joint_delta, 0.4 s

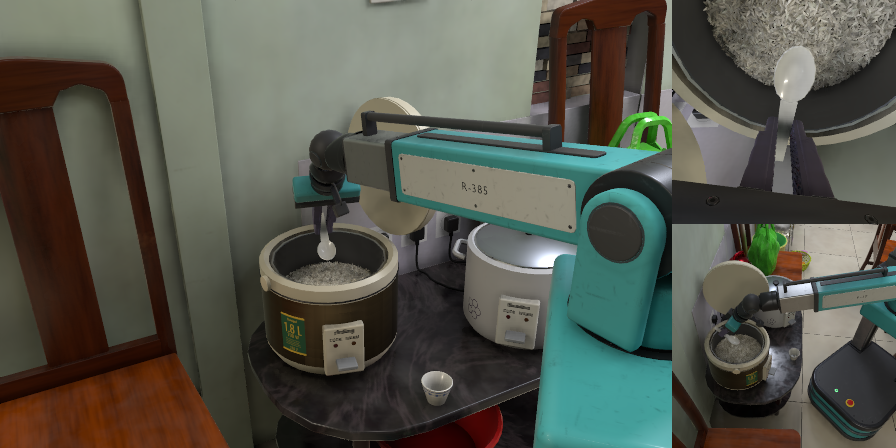R joints 36 80 106 -18 -51 33, 621 -485 666, 26 -47 -84, 87 49 -1, 15. Torso joints 480. Camera 164 666 1284, 31 -84 -44, -94 -33 -3

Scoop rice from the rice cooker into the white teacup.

R503498501509511488485
